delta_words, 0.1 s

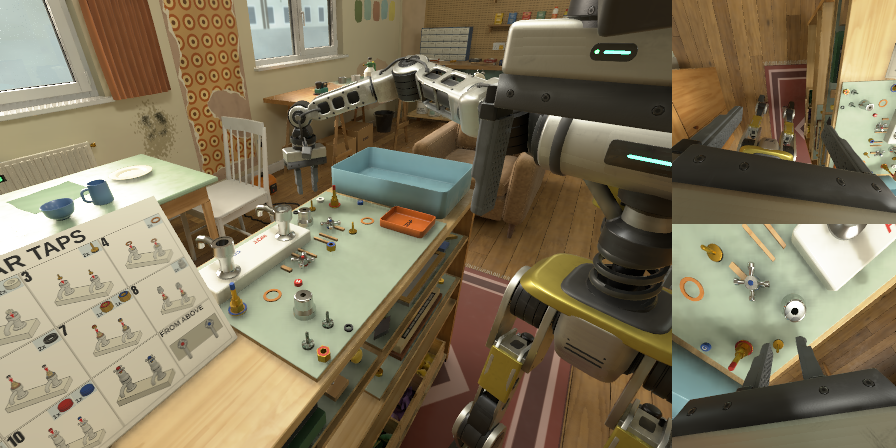R -97 407 920, 0 100 0, -92 0 -39, 33. L 152 123 202, 0 100 0, -63 0 78, 110. Base. Camera 513, -2 50 87, 100 4 0

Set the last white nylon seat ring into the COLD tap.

R right 14 down 21 away 45 cw 2 L right 0 B500500500
